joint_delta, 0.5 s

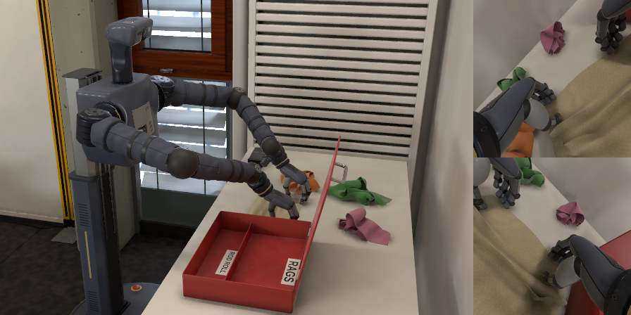R joints 81 12 -110 77 -135 48 -106, 622 31 816, 4 2 -100, 96 29 5, 31, tips 15 24 124, 21 71 125, 4 70 125, -13 71 121, -28 72 109. L joints 75 46 -100 91 41 -44 63, 622 219 815, 5 -1 -100, -99 11 -5, 30, tips 15 -25 124, 21 -71 126, 4 -70 126, -13 -70 122, -28 -72 110. Torso joints 680. Base. Camera 1031 -1624 1747, -31 87 -38, 94 33 0

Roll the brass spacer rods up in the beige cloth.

R494496498489499494498469t503527491i499483496m501492497r500494500l500494500 L496496498491501505498475t502481495i499514497m500507498r500507500l500507500 B500500500
